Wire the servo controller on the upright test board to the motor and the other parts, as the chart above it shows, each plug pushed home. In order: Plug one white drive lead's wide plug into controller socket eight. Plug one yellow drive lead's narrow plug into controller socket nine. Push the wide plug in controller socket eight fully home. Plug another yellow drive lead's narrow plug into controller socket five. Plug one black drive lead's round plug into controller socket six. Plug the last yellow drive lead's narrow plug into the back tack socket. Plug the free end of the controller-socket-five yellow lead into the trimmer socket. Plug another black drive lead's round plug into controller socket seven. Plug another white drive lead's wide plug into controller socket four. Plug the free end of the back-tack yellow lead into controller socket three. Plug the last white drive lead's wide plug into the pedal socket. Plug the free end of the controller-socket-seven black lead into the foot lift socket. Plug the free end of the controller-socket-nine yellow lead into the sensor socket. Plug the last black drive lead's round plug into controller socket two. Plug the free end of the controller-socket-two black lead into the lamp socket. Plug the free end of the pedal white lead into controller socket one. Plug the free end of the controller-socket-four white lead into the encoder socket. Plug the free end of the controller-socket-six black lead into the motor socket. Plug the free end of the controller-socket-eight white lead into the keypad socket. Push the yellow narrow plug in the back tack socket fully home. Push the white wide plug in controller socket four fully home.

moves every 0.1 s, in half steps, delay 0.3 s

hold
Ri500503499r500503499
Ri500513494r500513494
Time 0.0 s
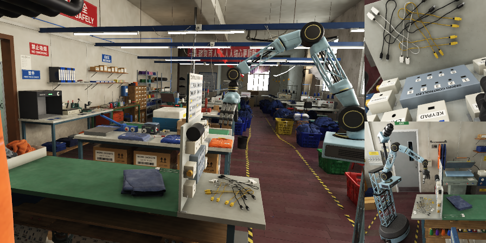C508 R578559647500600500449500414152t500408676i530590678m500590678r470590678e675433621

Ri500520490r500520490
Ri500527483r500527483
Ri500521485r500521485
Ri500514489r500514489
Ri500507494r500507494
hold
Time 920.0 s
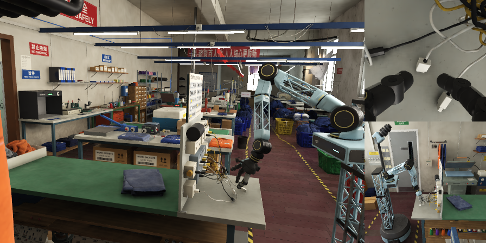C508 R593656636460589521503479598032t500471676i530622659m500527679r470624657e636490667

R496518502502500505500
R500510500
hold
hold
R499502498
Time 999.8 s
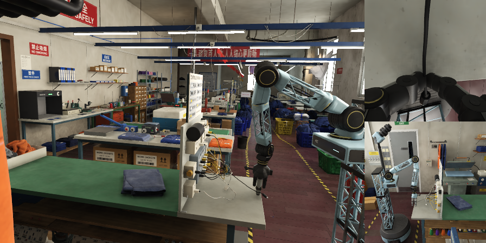C508 R624664630495600507537496593000t500490676i530595676m500508679r470594676e609486587

R484472459504520514500
R480474459507520516500
R477474458512522517500
R477476458514522516500
R480480465513518514500
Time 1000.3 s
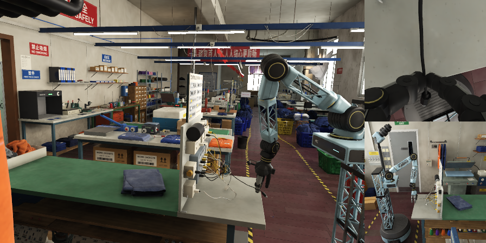C508 R620657620485598510553500585000t500490676i530595676m500508679r470594676e614480576

R483486472509514511500e535516391
R485488476508514509500e541526384
R484486474510512509500e548530376
R484486474511512510500e554532378
R484486474511514510500e561536384
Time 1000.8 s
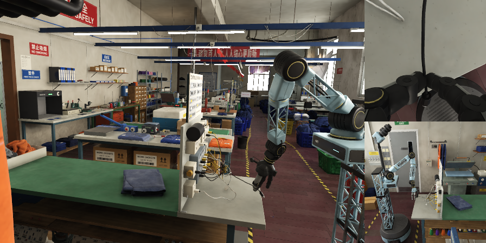C508 R614651611475594523569500573000t500490676i530595676m500508679r470594676e624482541

R484488474511514510500e566536390
R482490473513514510500e564538402
R481500482510512507500e546540425
R482516499e514544457
R486528513500502500500e489548481
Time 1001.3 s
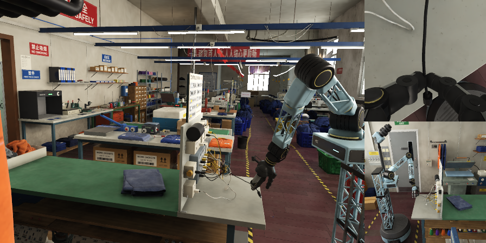C508 R610647605471590534576500565000t500490676i530595676m500508679r470594676e636488519

R488532518e480546494
R489530516497500499500e477540501
R491528510496500495500e476528510
R493524510494500496500e475516518
R494522507494500496500e474510525
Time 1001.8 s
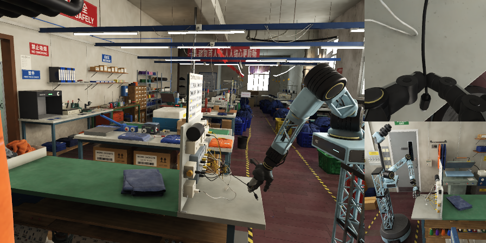C508 R605652605471588538580500560000t500490676i530595676m500508679r470594676e638501509

R498518505493500494500e477506521
R499512503494500496500e484504514
R498506501e492504508
R500502500e497502503
Re499500503
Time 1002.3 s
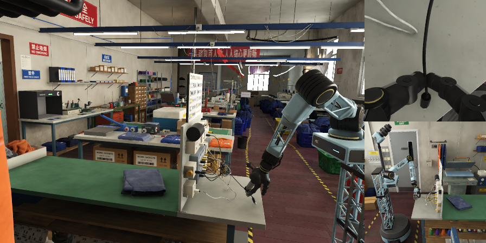C508 R604658606475590534580500560000t500490676i530595676m500508679r470594676e633504513

Re499500503
R500500500499500498500e500500500
hold
hold
hold
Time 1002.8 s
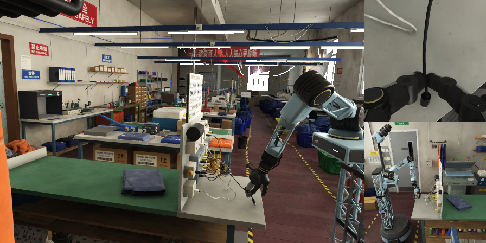C508 R604659607475591533580500560000t500490676i530595676m500508679r470594676e632504513

R500504500t500517492i500501500m500473486r500501500
R502508499t500522489m500465480e505518487
R503510497t500523488m500464479e510528478
R503508497t500522488
Rt500515492i500507496m500474486r500507496
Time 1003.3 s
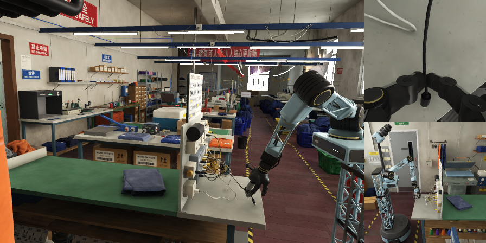C508 R604660606476591533580500560000t500490676i530595676m500508679r470595676e632506512

Rt500500497i500517490m500495495r500519489
Rt500489500i500523485m500509499r500522487
Rt500488501i500519487m500512500r500517489
Rt500488501i500514490m500512501r500512490
Rt500494500m500506500
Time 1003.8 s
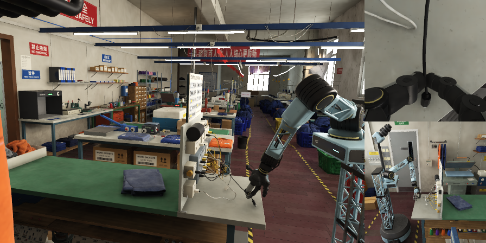C508 R604661606476591533580500560000t500489675i530607670m500509678r470608669e633508510

Rt500499500m500501500r500505496
hold
Rr500505496
Rm500499500r500504496
hold
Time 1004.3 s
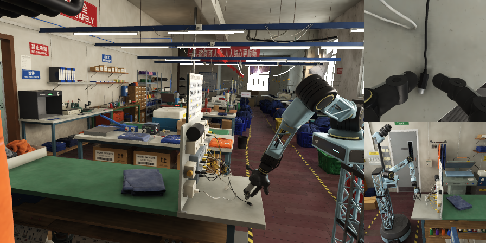C508 R604661606476591533580500560020t500478676i530625657m500520678r470620662e633508510

hold
R501502502492502497500t500497500m500503500
R499504503484504494500
R495504509478506490500e443446604
R497506508472506486500e439444621
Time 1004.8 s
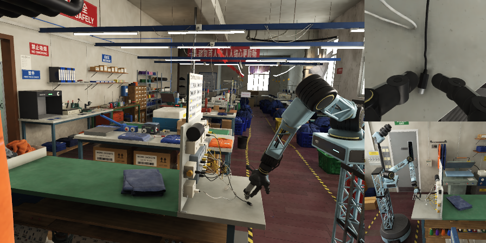C508 R604661606476592532580500560017t500479676i530625657m500519678r470625657e631507513

R496504506468506486500e441448630
R494506507466506487500e446458635
R493506510463506486500e451476628
R498508510462506484500e457494615
R499506507468504488500e466494607
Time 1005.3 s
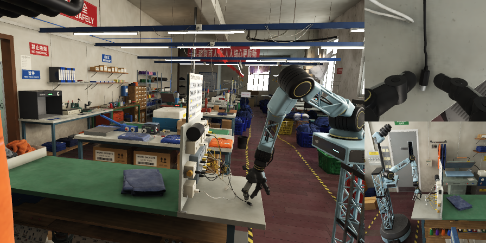C508 R604663606487598512584505555023t500476676i530625657m500522678r470625657e617495541

R500504504476502491500
R500500504487502495500
hold
hold
hold
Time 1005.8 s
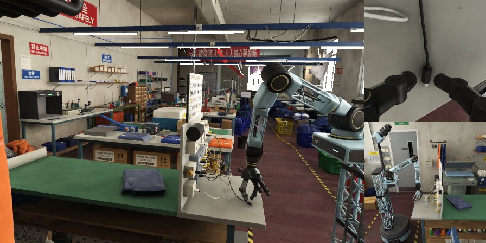C508 R603664608497599486586509549023t500476676i530625657m500522678r470625657e610493563

hold
Rt500501500
R500502500m500499500
R499506498498500501500
R499510498
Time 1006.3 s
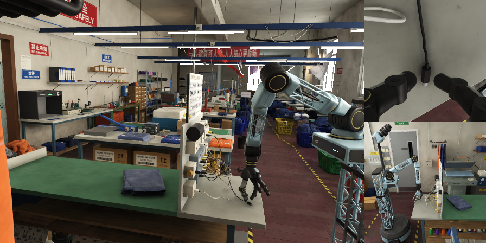C508 R603664608498599485587509549023t500476676i530625657m500522678r470625657e610493564

R502512499
R502510499500498500500
R500510500
R500512500
R500512500
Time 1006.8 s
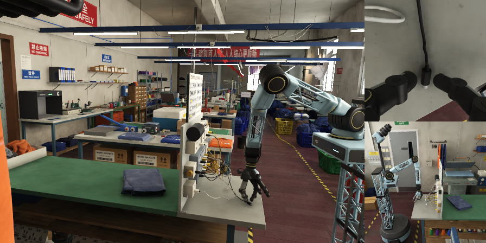C508 R603666607498599484587510549022t500477676i530625657m500521678r470625657e609495565

R500510500
R500506500
R500504500
R500504500
R500506500
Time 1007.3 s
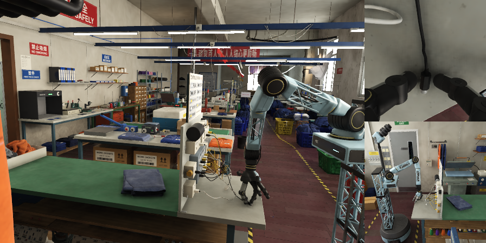C508 R603669607498599484586510550022t500477676i530625657m500521678r470625657e607498565

R500500500m500501501
hold
hold
hold
Rm500502501
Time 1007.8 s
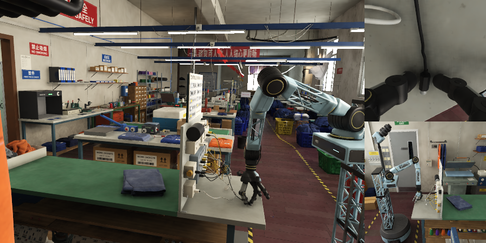C508 R603670607498599485586510550021t500477676i530625657m500521678r470625657e607498565

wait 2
R500504500
R500510500m500501500
R498512501t500504500m500497500
Rt500505500m500497501
R497508499t500505500
Rt500505500m500499502
Rt500499500m500503502
Rt500504498i500498502m500497499r500498502
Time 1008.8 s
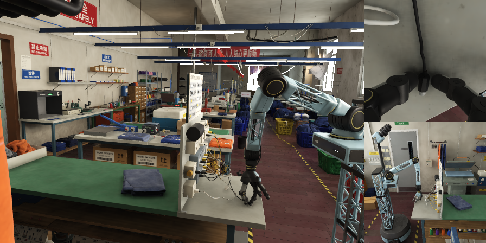C508 R604670608498599485586509550013t500480676i530625657m500516676r470625657e607499565

Rt500509496i500494505m500490496r500493506
Rt500512495i500493506m500484494r500493506
Ri500492506r500492506
Ri500492506m500486495r500492506
R497498499i500492506r500492506
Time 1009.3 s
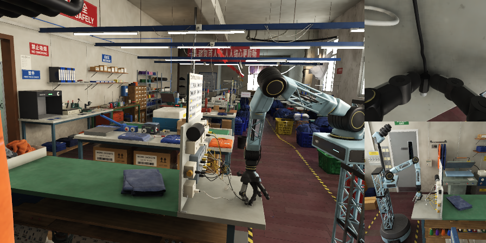C508 R604670608498599485586509550010t500482675i530623659m500515676r470623659e607499565

R497490499i500492505r500492505
R499482498i500492505r500492505
R500480500i500492505m500486495r500492505
R501486502i500492505r500492505
Ri500492505r500492504
